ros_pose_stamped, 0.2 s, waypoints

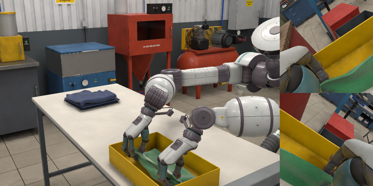R 1002 -53 44, -2 0 -100, 100 -4 -2, 9, tips 22 43 153, 31 72 155, 6 72 154. L 1014 182 43, -2 0 -100, -100 4 2, 10, tips 23 -42 153, 29 -73 154, 6 -72 154. Base. Camera 1635 918 658, -53 -80 -29, -83 56 -1
right_pose: {position: {x: 1.0020, y: -0.0531, z: 0.0444}, orientation: {x: -0.721, y: -0.693, z: 0.007, w: 0.007}}
right_gripper: {position: 0.0086}
right_thumb: {thumb_x: 0.0216, thumb_y: 0.0428, thumb_z: 0.1527}
right_index: {index_x: 0.0314, index_y: 0.0717, index_z: 0.1545}
right_middle: {middle_x: 0.0056, middle_y: 0.0721, middle_z: 0.1543}
left_pose: {position: {x: 1.0136, y: 0.1822, z: 0.0432}, orientation: {x: 0.694, y: -0.720, z: -0.005, w: 0.009}}
left_gripper: {position: 0.0098}
left_thumb: {thumb_x: 0.0226, thumb_y: -0.0424, thumb_z: 0.1526}
left_index: {index_x: 0.0293, index_y: -0.0727, index_z: 0.1545}
left_middle: {middle_x: 0.0059, middle_y: -0.0725, middle_z: 0.1541}
base: {forward: 0.0000, left: 0.0000, turn_left: 0.000}

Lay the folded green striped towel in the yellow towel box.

right_pose: {position: {x: 1.0024, y: -0.0529, z: 0.0461}, orientation: {x: -0.721, y: -0.693, z: -0.002, w: 0.002}}
right_gripper: {position: 0.0351}
right_thumb: {thumb_x: 0.0217, thumb_y: 0.0294, thumb_z: 0.1533}
right_index: {index_x: 0.0294, index_y: 0.0865, index_z: 0.1546}
right_middle: {middle_x: 0.0056, middle_y: 0.0868, middle_z: 0.1545}
left_pose: {position: {x: 1.0139, y: 0.1818, z: 0.0441}, orientation: {x: 0.694, y: -0.720, z: 0.004, w: 0.004}}
left_gripper: {position: 0.0347}
left_thumb: {thumb_x: 0.0215, thumb_y: -0.0295, thumb_z: 0.1532}
left_index: {index_x: 0.0303, index_y: -0.0864, index_z: 0.1545}
left_middle: {middle_x: 0.0059, middle_y: -0.0866, middle_z: 0.1542}
base: {forward: 0.0000, left: -0.0002, turn_left: 0.000}
